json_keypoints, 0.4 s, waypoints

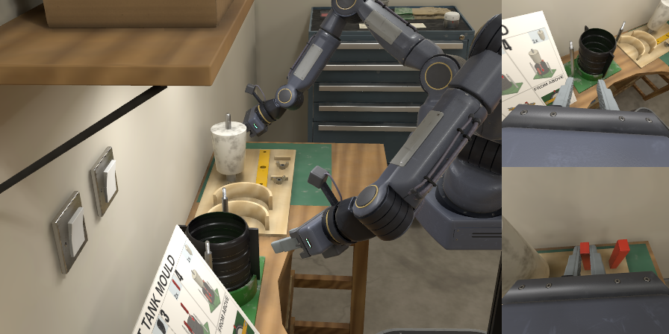R 647 -346 891, 82 -4 -57, -5 -100 0, 14. L 469 445 1048, 64 -51 -57, -63 -78 0, 40. Base. Camera 464 1363 1662, 6 -89 -45, -100 -5 -3
{"right": {"points": [548.9, -340.5, 959.9, 647.9, -328.7, 891.0, 646.2, -362.5, 891.1]}, "left": {"points": [392.4, 506.2, 1116.9, 450.3, 421.2, 1048.2, 487.6, 467.8, 1048.0]}, "base": [0.0, 0.0, 0.000]}

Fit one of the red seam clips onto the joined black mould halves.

{"right": {"points": [542.1, -337.5, 991.9, 640.9, -332.6, 923.2, 639.9, -352.8, 923.3]}, "base": [0.1, 0.1, 0.001]}
